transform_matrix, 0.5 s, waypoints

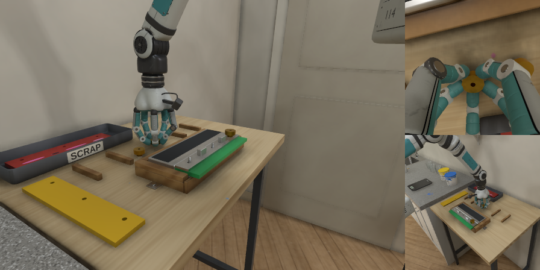R 619 -204 25, 0 0 -100, 100 7 0, 24, tips 0 -20 146, 19 -6 146, 12 17 146, -11 16 145, -18 -6 146. Base. Camera 368 396 258, 18 -93 -32, -98 -20 3
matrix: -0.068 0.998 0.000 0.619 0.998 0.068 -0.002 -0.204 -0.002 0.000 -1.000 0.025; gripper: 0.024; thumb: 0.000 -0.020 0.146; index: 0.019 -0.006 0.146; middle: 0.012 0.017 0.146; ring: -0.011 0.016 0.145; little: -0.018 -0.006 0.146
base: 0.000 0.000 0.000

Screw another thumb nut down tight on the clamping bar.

matrix: -0.717 0.690 0.100 0.599 0.690 0.723 -0.039 -0.197 -0.098 0.041 -0.994 0.090; gripper: 0.009; thumb: 0.000 -0.009 0.140; index: 0.003 -0.001 0.137; middle: 0.004 0.003 0.136; ring: -0.003 0.004 0.137; little: -0.003 0.000 0.137
